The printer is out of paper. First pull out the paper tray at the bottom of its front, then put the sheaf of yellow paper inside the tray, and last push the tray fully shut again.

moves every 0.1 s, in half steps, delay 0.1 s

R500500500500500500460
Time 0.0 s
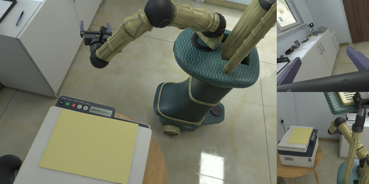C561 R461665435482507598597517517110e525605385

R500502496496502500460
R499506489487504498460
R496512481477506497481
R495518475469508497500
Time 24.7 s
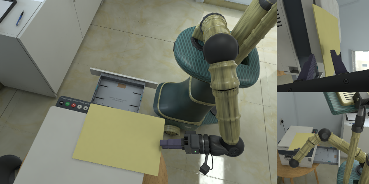C561 R531673293406530512470405503037e569608345

R481500504498510505500
hold
hold
hold
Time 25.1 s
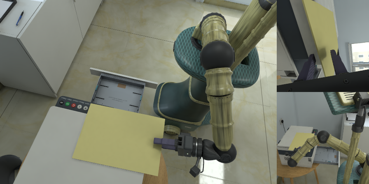C561 R527673294405527518473404505037e569610344

R500498500500498500463
hold
hold
hold
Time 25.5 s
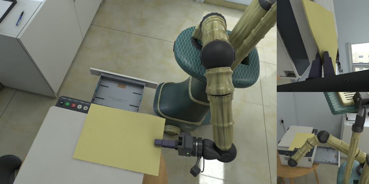C561 R527672294405527517474404505002e569610345

R497498504500496496500
R493484508501490493500
R490462515500480491500
R486448519500472488500
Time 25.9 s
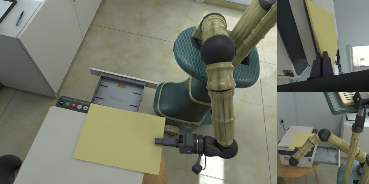C561 R526669295405530510470405503002e567603350

R487440521501468486500
R487436526501464486500
R487440530502464487500
R485442534502464487500
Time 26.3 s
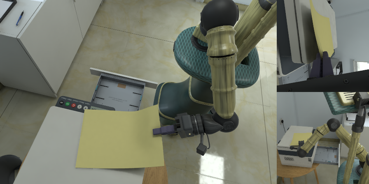C561 R523656301409540487461408493002e564584368

R485446538504464486500
R484450546506464485500
R481456552507464487500
R478464558508464489500
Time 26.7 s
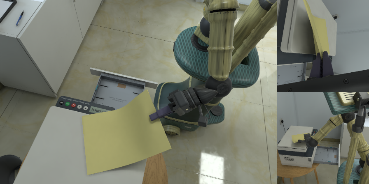C561 R519644312422550463456413476002e566568392

R476468564508464489500
R477472570508464489500
R477474573509464488500
R475476574509464488500
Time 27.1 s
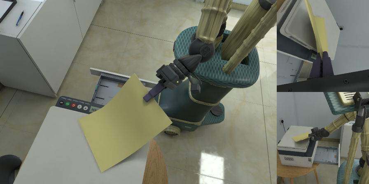C561 R514639325436557449457418462002e578559412

R478480563509470491500
R483488548507478492500
R487492537506484494500e509496520
R488494532504484495500e502498520
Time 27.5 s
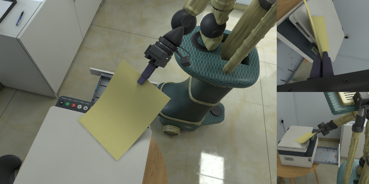C561 R510636336449563442461423450002e585557419

R486492536504484495500
R478490547506478494500
R467490564509470492500
R455498580513466490500
